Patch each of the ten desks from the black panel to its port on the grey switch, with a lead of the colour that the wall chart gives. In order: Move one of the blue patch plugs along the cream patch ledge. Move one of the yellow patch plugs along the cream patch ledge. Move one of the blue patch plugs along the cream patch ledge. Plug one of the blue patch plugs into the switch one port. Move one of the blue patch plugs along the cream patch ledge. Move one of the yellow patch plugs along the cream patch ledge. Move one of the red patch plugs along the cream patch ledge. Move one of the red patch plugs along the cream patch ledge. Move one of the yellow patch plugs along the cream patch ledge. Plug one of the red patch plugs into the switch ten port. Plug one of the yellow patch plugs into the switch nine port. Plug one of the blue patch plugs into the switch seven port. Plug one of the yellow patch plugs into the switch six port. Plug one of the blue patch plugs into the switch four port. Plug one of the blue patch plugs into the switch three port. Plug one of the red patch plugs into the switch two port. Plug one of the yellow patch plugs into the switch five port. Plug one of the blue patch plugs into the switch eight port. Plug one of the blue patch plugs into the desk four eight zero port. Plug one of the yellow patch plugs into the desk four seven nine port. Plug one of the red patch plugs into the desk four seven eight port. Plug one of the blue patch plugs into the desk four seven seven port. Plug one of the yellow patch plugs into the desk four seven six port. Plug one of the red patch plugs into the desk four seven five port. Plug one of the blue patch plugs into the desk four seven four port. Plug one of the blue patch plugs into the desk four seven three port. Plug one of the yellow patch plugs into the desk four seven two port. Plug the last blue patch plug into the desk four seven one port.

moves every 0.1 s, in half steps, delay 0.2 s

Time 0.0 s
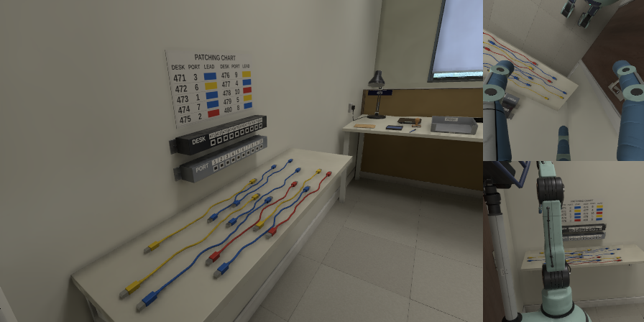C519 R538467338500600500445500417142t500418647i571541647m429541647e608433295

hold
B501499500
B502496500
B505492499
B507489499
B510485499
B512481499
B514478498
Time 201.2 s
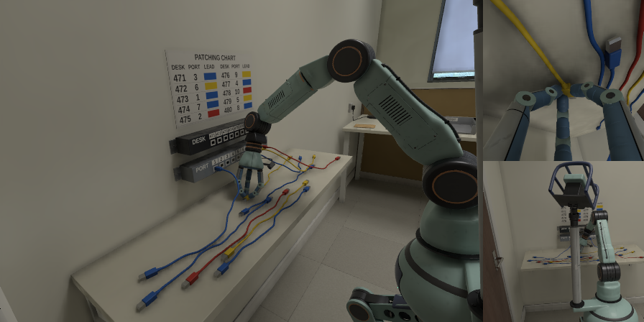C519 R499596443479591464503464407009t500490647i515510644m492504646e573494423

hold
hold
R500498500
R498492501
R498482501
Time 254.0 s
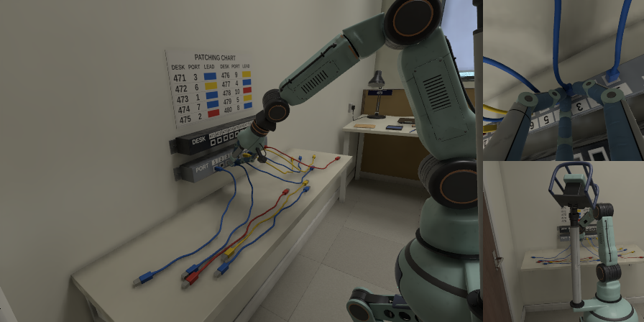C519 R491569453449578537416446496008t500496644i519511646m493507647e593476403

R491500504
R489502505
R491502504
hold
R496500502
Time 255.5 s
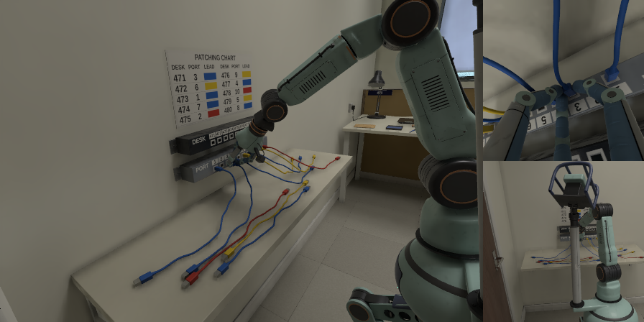C519 R490569453449578537416446496014t500488648i522512648m492500646e593476404

Ri498500499
Rt500503499m500503501
Ri498500499m500504501
Ri497499498m500504501
Ri496499498m500504501
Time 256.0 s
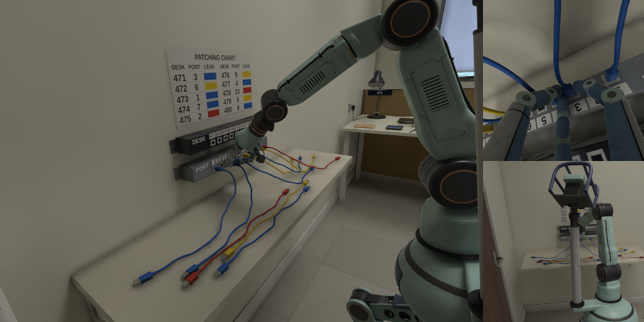C519 R490569453449578537416446496011t500490647i521512647m493503647e593476404

Ri496499497m501503500
Rt500502499i496498498
R502500499t500503498m502501499
R507498497497500499500t500503498
R516498491497502499500t500503498i496496500m503500498
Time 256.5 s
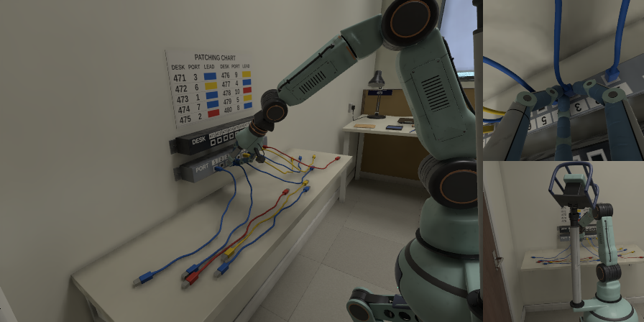C519 R490569453449578537416446496011t500491647i520512646m493505647e593476404

R520500486494506496500
R519502485489510494500t500498502i500498501m500496500
R511510491484508490500t500498501i502500500
R502516495483504488500m500498500
R495520494488506492500i501501500
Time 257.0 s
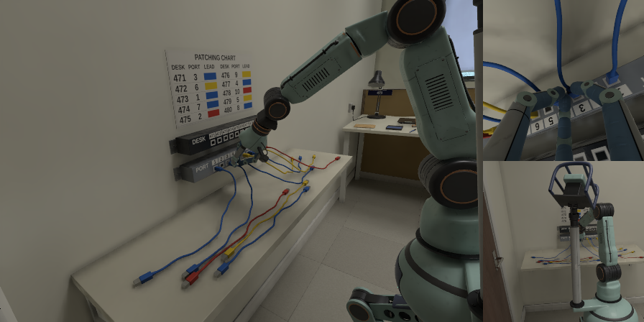C519 R494569451453581535414449503008t500493646i518510647m493505646e595475403

R494518492498510501500i500501500
R494514492502508504500
R494508492502506504500
hold
hold
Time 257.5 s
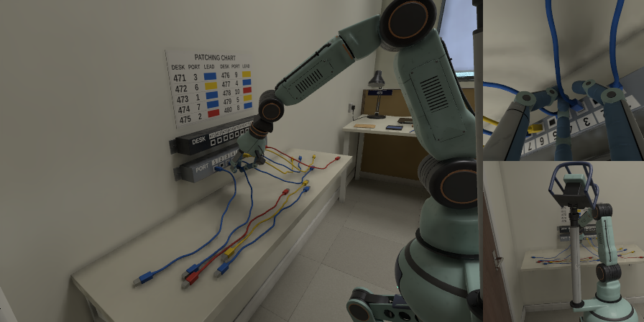C519 R494573449458585531413452512010t500491646i520511647m493504647e591477404

hold
Ri488493498
Ri486492495
Ri486492495
Ri487492493
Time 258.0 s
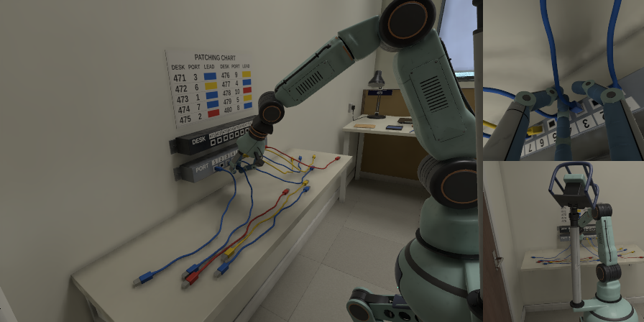C519 R493574448458585533413452513009t500491646i517510647m493504647e591477404

hold
Rt500501500m501500500
hold
hold
hold
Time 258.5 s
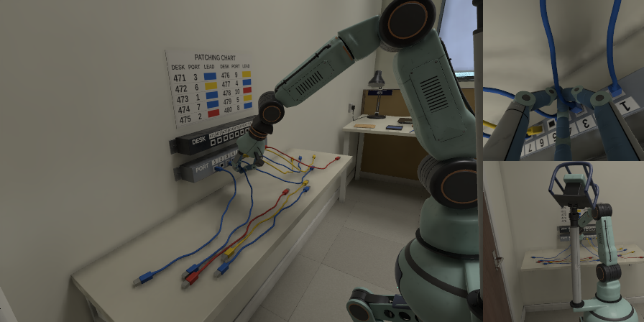C519 R493574448458585533413452513000t500490647i504502642m492504647e591477404

R498496501503500501500
R496492500505500502500
R496490500m502501499
R496492500m503502499
R496494500m505504498
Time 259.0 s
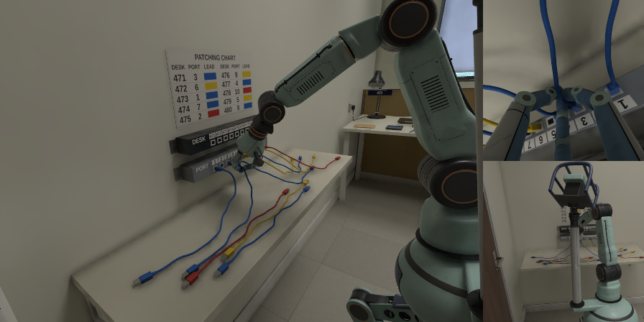C519 R493573448457584534414451512000t500490647i504501642m492502647e591477403

R496496500m505506498
Rm506507498
Rm507509499
Rm507510500
Rm506511501
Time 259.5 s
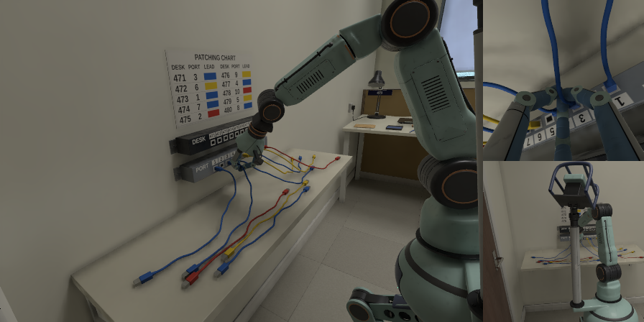C519 R493572448457584535414451512000t500490647i504502642m493503645e592477403

R496498500m506511501
R495498498m505512501
R493498499m503512501
R491498500501500502500m502513501
R488498503m501513500
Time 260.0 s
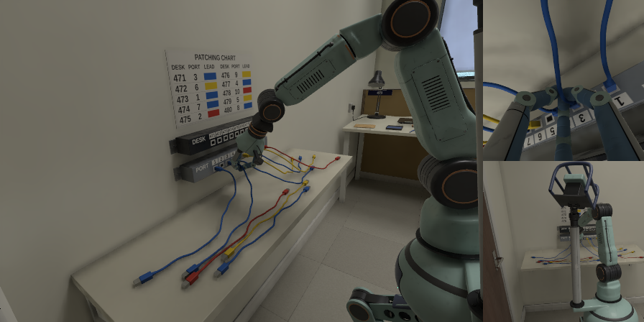C519 R493572448457584535414451512000t500490647i505502642m494504647e592476403

R489498505m500514500
R489498505m499515501
R490500507m498517502
Rm497519504
R493502508m496520505
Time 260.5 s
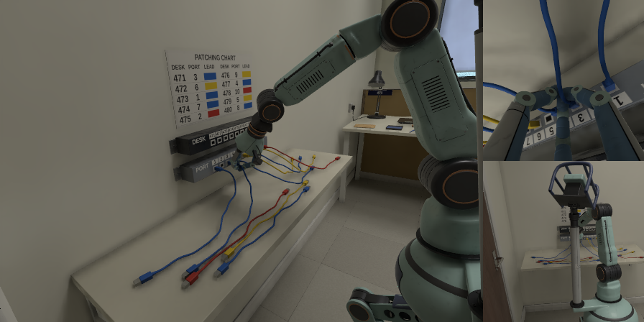C519 R492571448457583535414450513000t500490647i505501642m494502645e591477403

R491504509m497520505
R490502511
R487502510
R487502510m496520505
R486502508m495521505
R487502506m493521505
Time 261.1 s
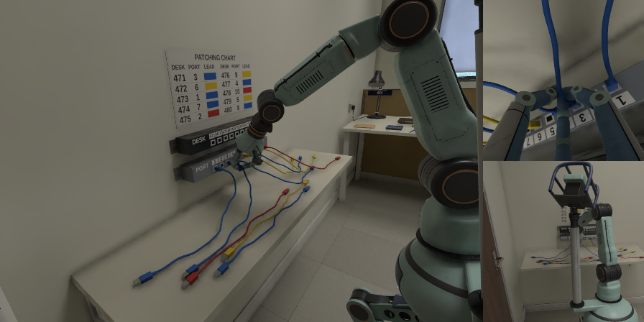C519 R492572449457583535414450513000t500490648i505500642m494503646e591477404

R489500505m492521505
Rm492522505
Rm491523505
hold
hold
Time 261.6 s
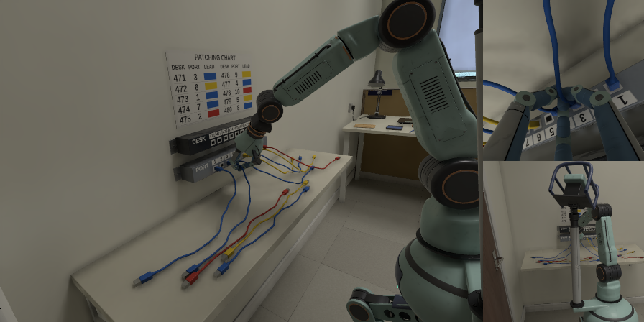C519 R492572450457583535414450513000t500490648i505501642m494503647e590477404

Rm491522504
Rm492522504
Ri511508503
Ri510508503
Ri511508503m492522505
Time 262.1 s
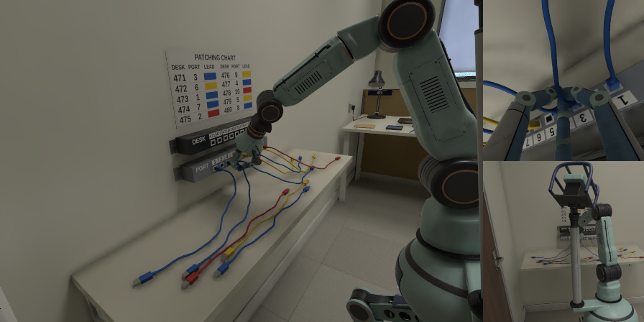C519 R492572450457583535414450513000t500490648i505501642m493504646e590477404

Ri512507502m492522505
Ri512507502m493521505
hold
R488500503m494521505
Rm494520505
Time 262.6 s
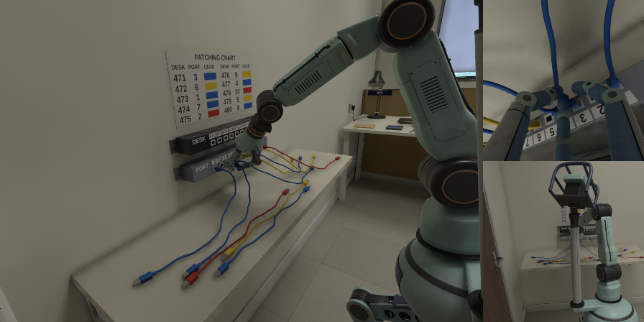C519 R492572450457583535414450513011t500491647i521512646m494504646e590477404

Rm495520505
Rm494521505
hold
Rm493522505
Rm492522505
R496498502m491523505
R509496500500500500500m490523505
R518480501m490522505
R520454500m490516504
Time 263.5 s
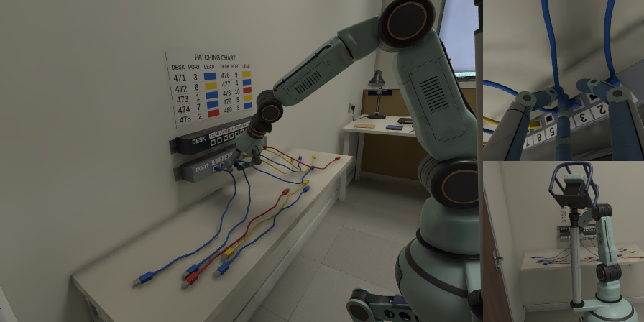C519 R493572450457583535414450513015t500491647i526515647m493506647e592477404

R523446498500508500500m494506503
R529466496499520498500m503488498
R533484496499528498500m507484496
R537498494498534496500m508487496
R537502494498536496500m505493497
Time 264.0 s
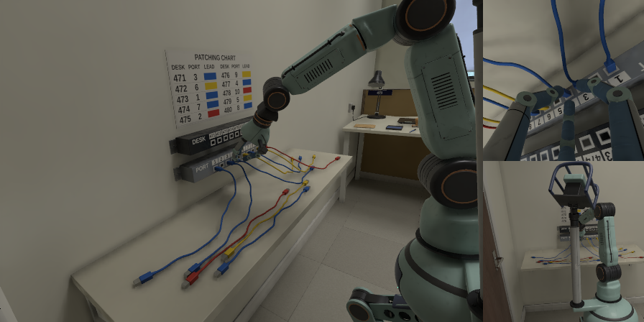C519 R500563449461583539416451521022t500492647i526515647m486514651e600473400

R537504494498536496500
R538506496497536497500
R535508495497536497500
R535510495497536497500
R535512495497538497500
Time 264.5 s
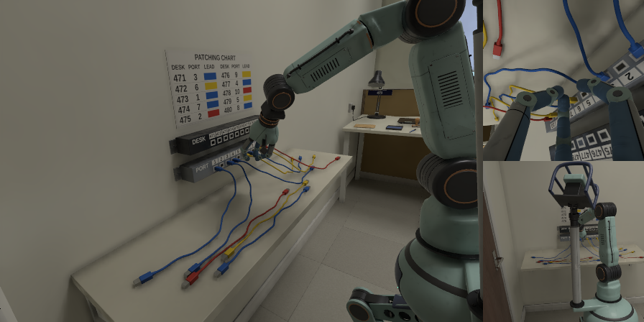C519 R509563448476585547425453547015t500492647i526515647m492505647e601473400

R533514496497536497500
R532514494497536497500
R531514495497536499500
R531516497496538500500
R533516496496536500500
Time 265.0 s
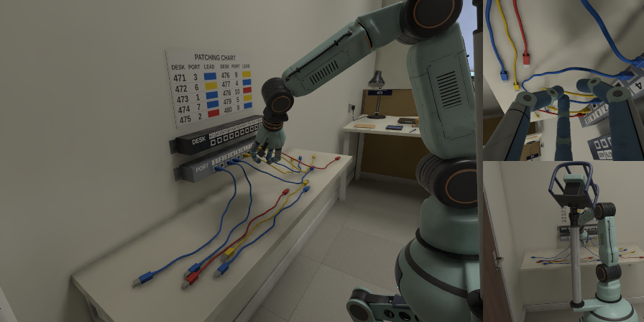C519 R519567447494587549444456571015t500492647i526515647m492505647e599473400

R531516497496536500500
R533516496496536500500
R531516497496536500500
R530516498496536500500
R528518498496536500500
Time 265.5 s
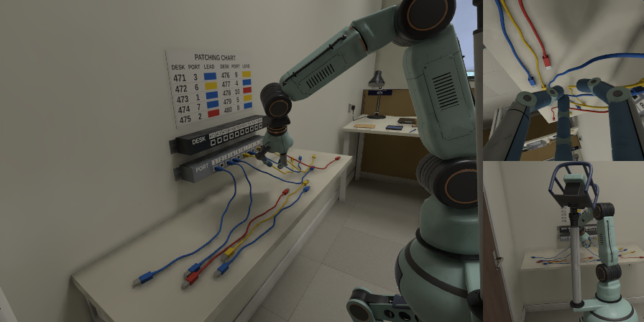C519 R529571446511589545472459587015t500492647i526515647m492505647e597474400

R520526500497534499500
R508536499497530499500
R500542500498522501500
R498540501
R500530500
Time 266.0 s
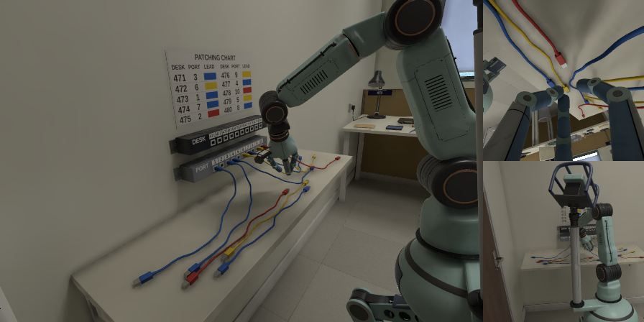C519 R535578445524590536502462593015t500492647i526515647m492505647e592476403

hold
hold
R500500500
hold
R500506500
